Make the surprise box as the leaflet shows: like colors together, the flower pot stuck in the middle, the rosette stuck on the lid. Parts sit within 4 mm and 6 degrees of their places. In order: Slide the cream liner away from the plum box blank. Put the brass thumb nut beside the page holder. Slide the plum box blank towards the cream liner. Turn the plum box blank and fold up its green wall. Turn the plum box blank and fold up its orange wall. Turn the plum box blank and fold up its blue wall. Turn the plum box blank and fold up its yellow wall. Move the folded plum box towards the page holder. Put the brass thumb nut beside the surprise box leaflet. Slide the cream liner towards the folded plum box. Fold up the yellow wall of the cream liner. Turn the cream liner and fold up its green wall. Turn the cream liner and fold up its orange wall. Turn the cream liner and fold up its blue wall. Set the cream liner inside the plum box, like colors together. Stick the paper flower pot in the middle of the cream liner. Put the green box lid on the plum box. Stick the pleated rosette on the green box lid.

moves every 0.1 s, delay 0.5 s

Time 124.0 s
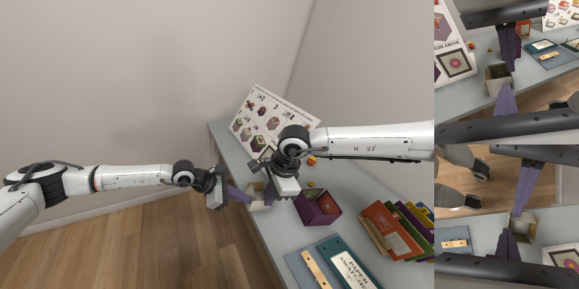C541 R541620313500600498496502600000e602527279 L531625318579562503504500400000e406570298

R500500500 L506506502
hold
R500498500 L501501500
R500490500
R500482500500501500508 L500500500
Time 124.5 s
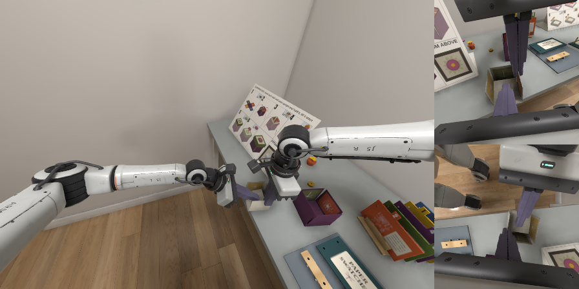C541 R540620313500600498496502600000e602527280 L536628322579562503504500400000e413572300

R501478501500505500500
R501478501500511500500
R502484502500520500500
R503492503500527500500
R503497504500531500500
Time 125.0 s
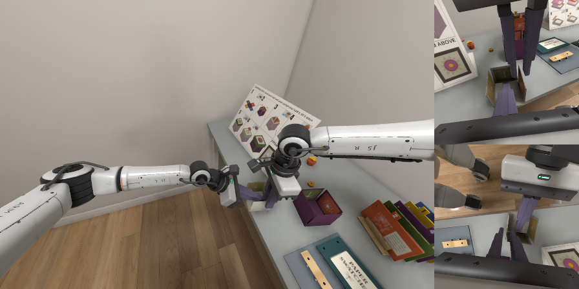C541 R540617313500600498496502600026e603525279 L538630322579561503504500400000e414573300

R503499503500531500500e499494499
R503499503500531500500
R503499503500531500500
R503499504500531500500
R503499504500531500500
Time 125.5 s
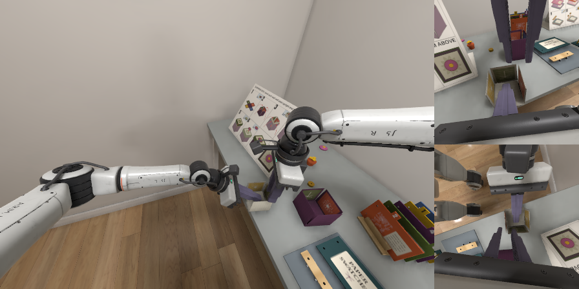C541 R541608314499600499530502595026e604522277 L538630322579562503504500400000e414573300

R503499503500531500500
R503499502500530500500
R502498503500529500500e499494499
R502498503500527500500
R502499502500521500500
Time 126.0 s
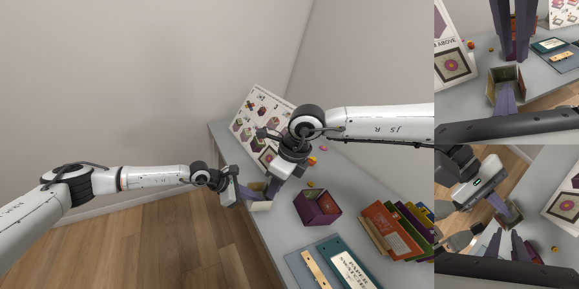C541 R543608316498600499579502562026e604520276 L537630322579562503504500400000e414573300

R502500501500514500500
hold
hold
R500500500500500500500
L500499500
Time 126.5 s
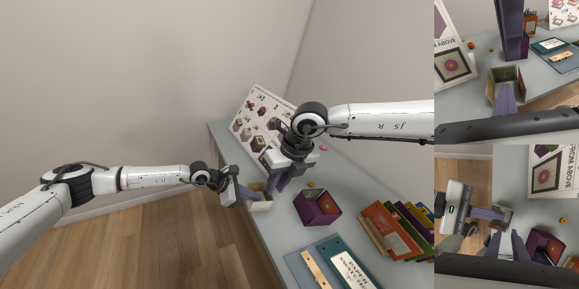C541 R544607317498600500599502512026e604518275 L538630322579561503504500400000e414573300

L498494500
L495487500
L488485500
L481486499
L473489499
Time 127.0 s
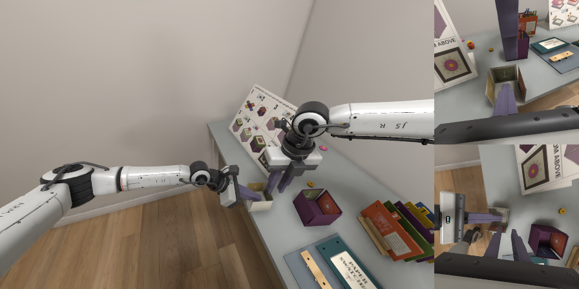C541 R545607317498600500600502504026e604518275 L538630322579562503504500400000e414573300

R498500500 L469494498
R491502500 L469501498
R482504500 L470506498
R470506499 L466509499e475496485
R461507498 L461512498
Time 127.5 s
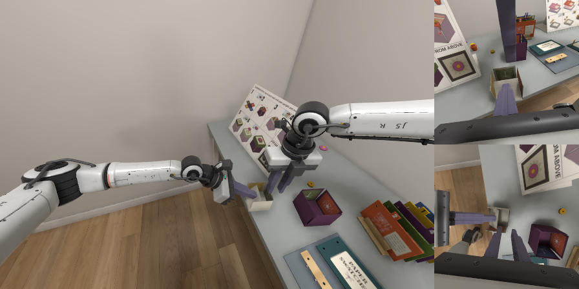C541 R545607317498600500600502504026e604518275 L529623322579562503504500400000e405569298

R466506498 L463514499
R476504499 L470515499
R488502500 L483510499
hold
hold
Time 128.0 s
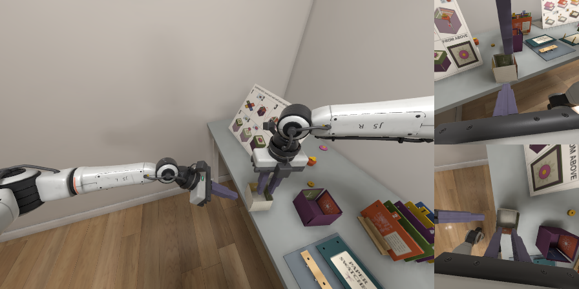C541 R532610317498600500600502504026e595518282 L510626321579562503504500400000e390566289

hold
R503505500500499500500
R505510499e501501500
R505516499500499500500
R503519499
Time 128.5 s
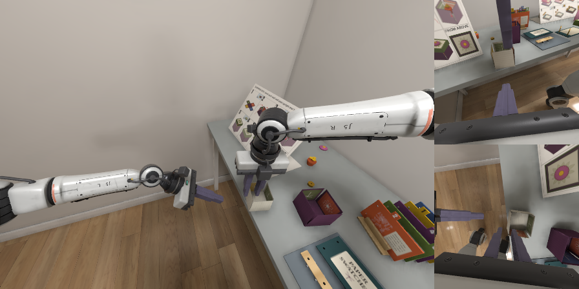C541 R526611317498600500600502504026e591519285 L502630321579561503504500400000e385567284

R502517499500499500500
R500510500
R500505500
R500502500
hold
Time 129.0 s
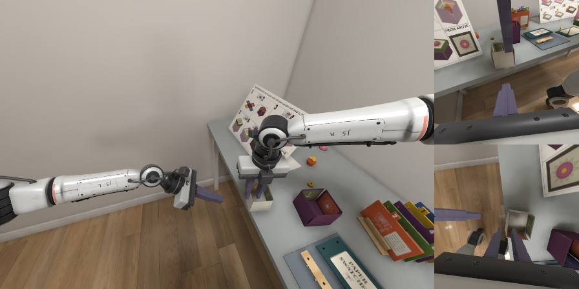C541 R528618316498600500600502505026e591522285 L502630321579562503504500400000e385567284

R500500500500500500474
hold
hold
hold
hold
R500500500
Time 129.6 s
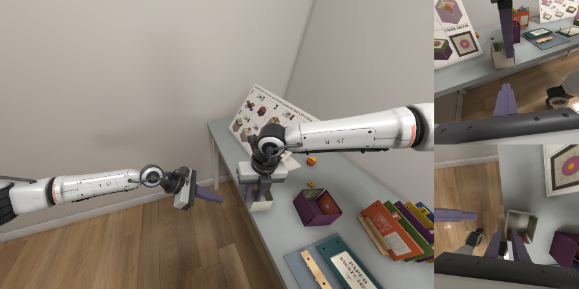C541 R528620316498600500600502506026e591523286 L502630321579562503504500400000e385567284

hold
hold
R500493500 L496495499500500502540
R500484500 L490488499500500505540
R502472500 L482478498500500508540
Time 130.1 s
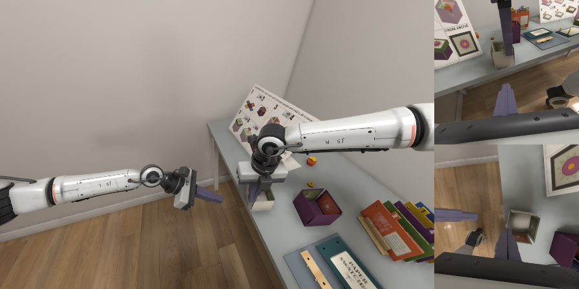C541 R528620316498600500600502506000e591523286 L502630321579562503504500400000e385567284

R505463499500499499500 L476470496499500511540
R512459498500491499500 L472465496499500513538
R520459496500483500500 L470463496499500514500
R528462495500478500500 L469461496499501514500
R533465494500475500500 L469461496499501514500
R537470493500474499500 L468461496499500514500
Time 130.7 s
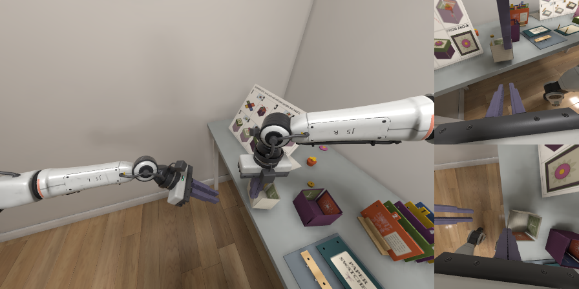C541 R529609316499600500600501507000e593518283 L495621320571570503504500400038e381559284

R540476493500475499500e527497472 L468461495499500515500
R544484492500475499500e527501471 L468460495499500515500e501474502
R547490492500474499500e528508470 L468459495498501515500
R549494491499474499500e526511470 L468459495498501515500
R549496491499474499500e524513469 L468460496499500514500
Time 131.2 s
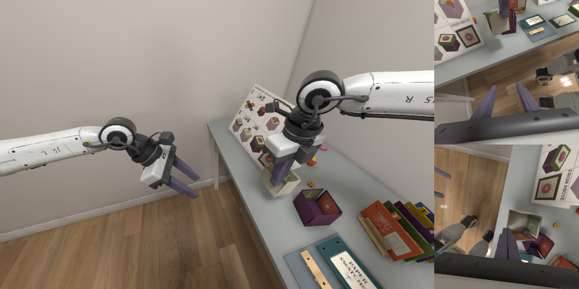C541 R544589313499600501589501546000e607512271 L477600318551586503504501400054e376545282

R549499492500474499500e522514468 L468460496499500514500
R549501492500474499500e519514469 L468459496498501515500
R549501491500475499500e516514470 L470461495498501514500
R549500491500475499500e513514471 L473465496499500513500e506478502
R546499492500475499500e510512474 L480474497499500510500e506478500
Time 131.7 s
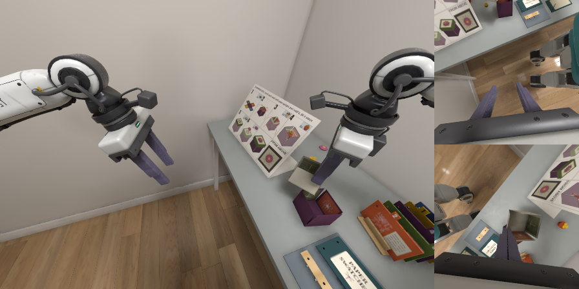C541 R570583309499600500557500582000e622516253 L459578316525597502505501400054e377532283

R542499493500478499500 L487483498499500506500e503482497
R531499495500484499500 L494492499e502490498
R520498496500489499500 L498498500500500501500
R510499498499494499500
L500500500
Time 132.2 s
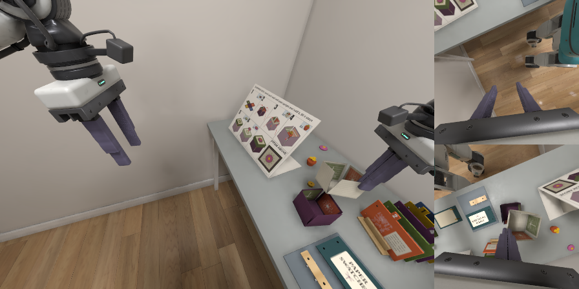C541 R597583304499600501513499599000e630524237 L444559314502600501505500400054e380520284

hold
hold
R492502500
R484505500
R473509499
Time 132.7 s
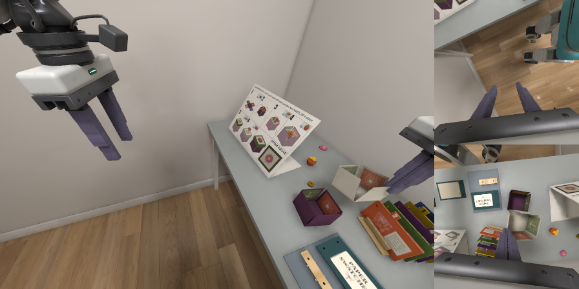C541 R607582302500600500494500600000e632526232 L442556314500600500505500400054e380518283

R465512498
R466515498
R472517499501501500500
R483520499
R492522499
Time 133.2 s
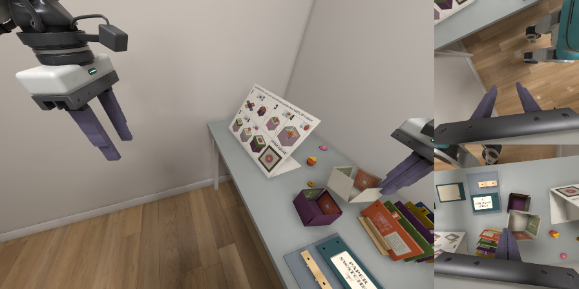C541 R600584302500600500494500600000e631526234 L443556314500600500505500400054e380518283

R498524500
R500524500e500503501
R500523501
R500521502499499500500
R500519503498500500500
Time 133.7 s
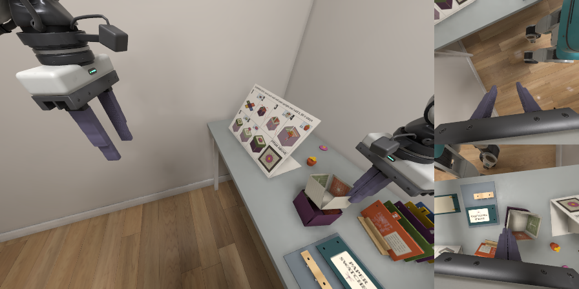C541 R588595301501600501495499600000e630527239 L443556314500600500505500400054e380518283

R500516505497500500500
R500514504497500500500
R500512503498500500500
R500511501
R500511500
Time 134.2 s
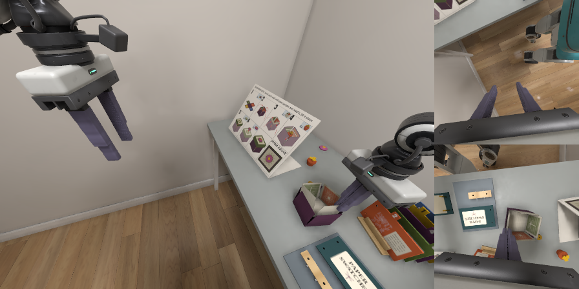C541 R587607302500600499495501600000e630529242 L443556314500600500505500400054e380518283

R500511499
R500511498501500500500
R500511497502500500500
R500510497
R500507498
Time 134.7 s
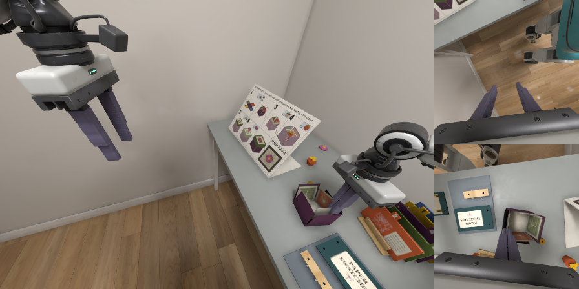C541 R587614303501600495495505600000e628531246 L443556314500600500505500400054e380518283

R501505499
hold
hold
R500500500500500500510
R500500500500500500509
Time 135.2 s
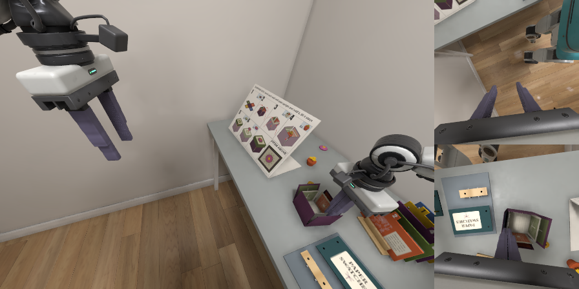C541 R587619302501600497495503600000e629533245 L443556314500600500505500400054e380518283

hold
hold
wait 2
R500498500
R500493500
R500487501
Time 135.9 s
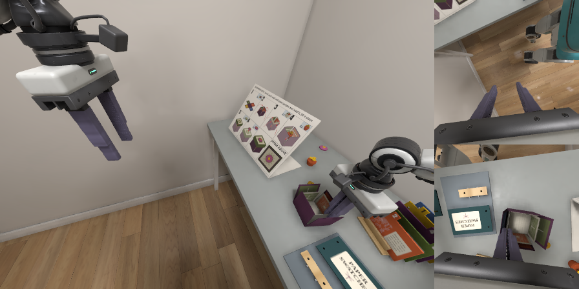C541 R588620302500600497495503600010e629533244 L443556314500600500505500400054e380518283

R500481501
R500477503500500500540
R502478508500500500540e498489502
R504481513501500500540e497491505
R505484518502500500540e497495506
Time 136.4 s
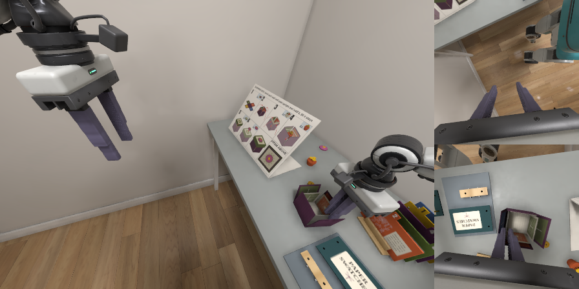C541 R588617302500600497495503600008e629532244 L443556314500600500505500400054e380518283

R506488520502500500540e496494508
R505492517501500500540e496495508
R503495512501500500540
R501498505501500500540
R501499501501500500540
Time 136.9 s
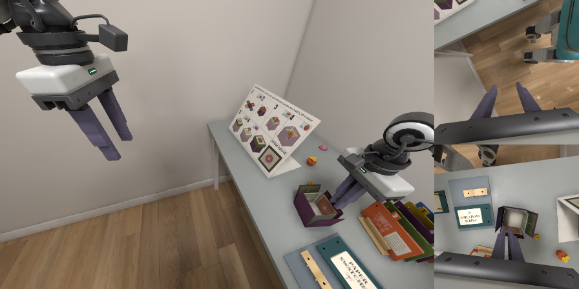C541 R589606307500600499495501600023e628528245 L443556314500600500505500400054e380518283

R500500500500500500536
hold
hold
hold
R494503500497500500500
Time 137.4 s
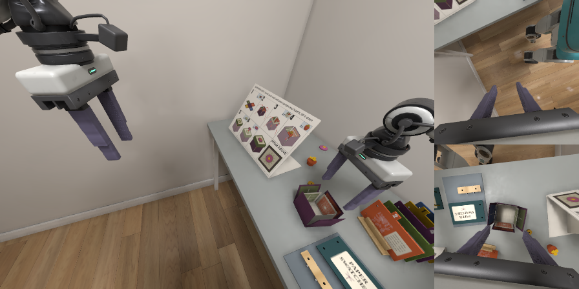C541 R591603313500600501495499600113e627527247 L443556314500600500505500400054e380518283

R487507500494500500500
R483513500492500499500
R482518500492501499500
R488519500495501500500
R495516500
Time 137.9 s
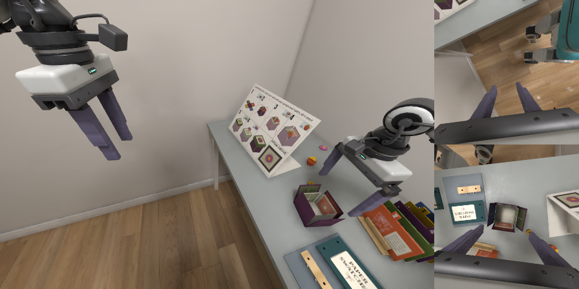C541 R589604313500600498495502600128e626527249 L443556314500600500505500400054e380518283

R499511498
R500506497
R500503495
R500502494501500500500
R501502495505500500500
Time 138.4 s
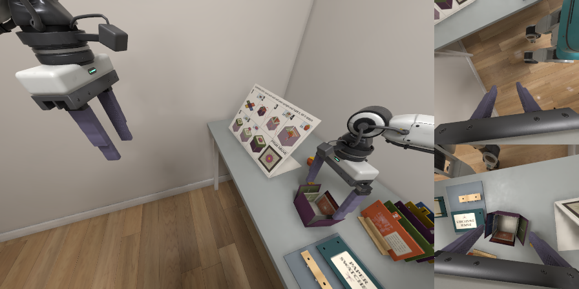C541 R583612313501599488496512599128e621528259 L443556314500600500505500400054e380518283

R501503497508500500500
R500503499508500500500
R500503500506500501500
hold
hold
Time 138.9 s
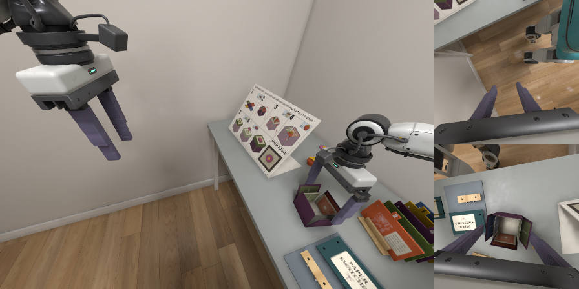C541 R583614310501600491496509600128e623529256 L443556314500600500505500400054e380518283

hold
R500500500500500500460
R500500500500500500460
R500500500500500500460
hold
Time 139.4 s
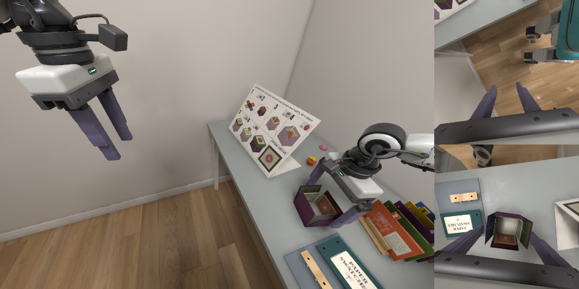C541 R583616310500600500496500600128e626530251 L443556314500600500505500400054e380518283

R500500500500500500468
hold
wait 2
R500500500500500500519
hold
hold
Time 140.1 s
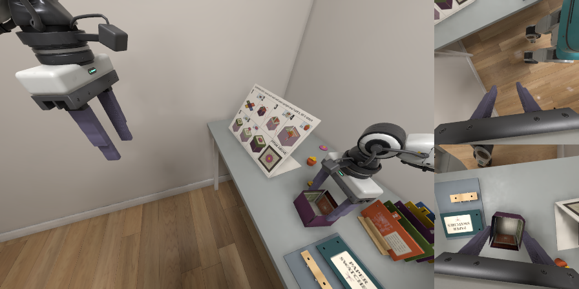C541 R583616310500600500496500600088e626530251 L443556314500600500505500400054e380518283

hold
hold
hold
R500497500
R500493500
R500486500
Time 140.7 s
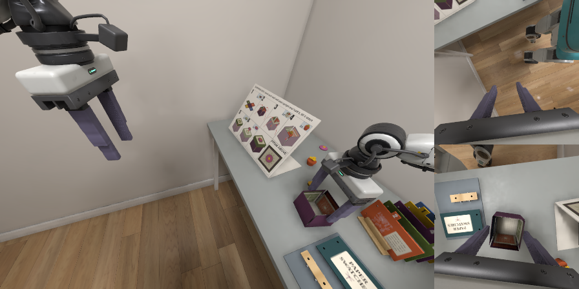C541 R583616310500600500496500600104e626530251 L443556314500600500505500400054e380518283

R500478500
R500477500
R500481500
R500488499
hold
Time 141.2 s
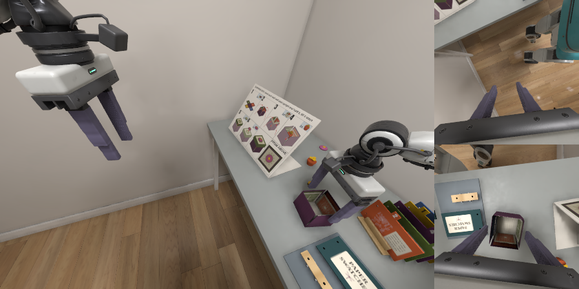C541 R583612310500600500496500600105e626529250 L443556314500600500505500400054e380518283

R500499500
hold
hold
B502500505
B506500519
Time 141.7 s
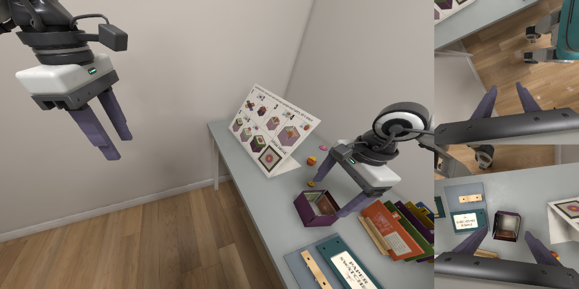C541 R583604310500600500496500600105e626527249 L443556314500600500505500400054e380518283

R499500501 B512500536
L498501501 B516501547
B516501547
B512500537
L501499499 B506500519
hold
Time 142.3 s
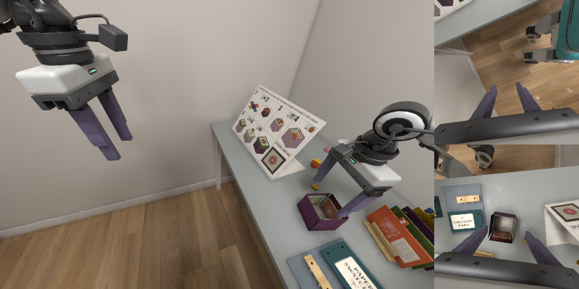C541 R583604310500600500496500600105e626527250 L442556314500600500505500400054e380518283

R501500499
L501500500
hold
hold
hold
